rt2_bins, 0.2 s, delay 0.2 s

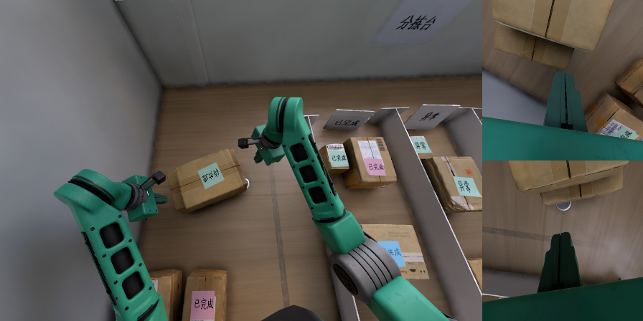R 429 -165 253, 0 22 -97, 100 0 0, 0. L 430 166 254, 0 -22 -97, -100 0 0, 0. Base. Camera 251 -23 829, 33 -15 -93, -41 -91 0

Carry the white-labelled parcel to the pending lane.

0 128 128 128 128 128 128 255 128 128 128 128 128 128 255 128 128 129
